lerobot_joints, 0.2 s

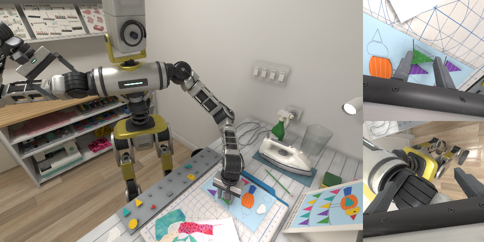R joints 137 96 -72 134 -16 105 -139, 127 -242 1264, -8 55 -83, 48 -71 -52, 110. L joints 33 39 -41 82 49 -88 -24, 461 288 807, 0 -1 -100, -76 -66 0, 39. Torso joints 476. Base. Camera 832 -7 1489, -81 24 -54, 29 96 -2
{"right_j1.pos": 137.0, "right_j2.pos": 95.8, "right_j3.pos": -72.4, "right_j4.pos": 134.3, "right_j5.pos": -16.0, "right_j6.pos": 105.4, "right_j7.pos": -138.9, "right_grip.pos": 100, "left_j1.pos": 32.8, "left_j2.pos": 38.5, "left_j3.pos": -40.9, "left_j4.pos": 82.1, "left_j5.pos": 48.9, "left_j6.pos": -88.4, "left_j7.pos": -24.1, "left_grip.pos": 36, "t1.pos": 476.3, "forward.pos": 0.0, "left.pos": 0.0, "turn_left.pos": 0.0}

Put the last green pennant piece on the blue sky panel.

{"right_j1.pos": 136.9, "right_j2.pos": 95.8, "right_j3.pos": -72.4, "right_j4.pos": 134.3, "right_j5.pos": -16.0, "right_j6.pos": 105.4, "right_j7.pos": -138.9, "right_grip.pos": 100, "left_j1.pos": 32.8, "left_j2.pos": 37.7, "left_j3.pos": -41.3, "left_j4.pos": 80.6, "left_j5.pos": 48.5, "left_j6.pos": -87.8, "left_j7.pos": -24.1, "left_grip.pos": 31, "t1.pos": 476.2, "forward.pos": 0.0, "left.pos": 0.0, "turn_left.pos": 0.0}
